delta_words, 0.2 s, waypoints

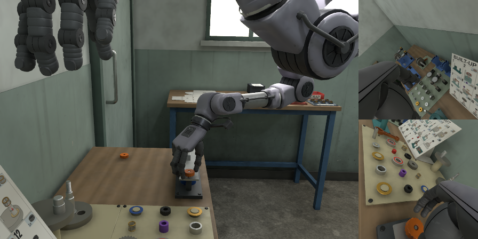R 37 407 852, -2 100 -3, -71 -4 -70, 50, tips 15 14 124, 23 79 125, 5 80 125, -12 42 62, -27 38 57. L -97 19 296, 0 100 0, 22 0 98, 96, tips 15 12 123, 26 -105 124, 5 -106 125, -16 -106 122, -40 -102 103. Base. Camera 484, 1 27 96, 100 -2 0

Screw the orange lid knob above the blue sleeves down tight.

R left 7 near 10 tipright 1 close 1t500500500i500500500m500499500r500498504l500499502 L right 0 tipaway 0 B500500500
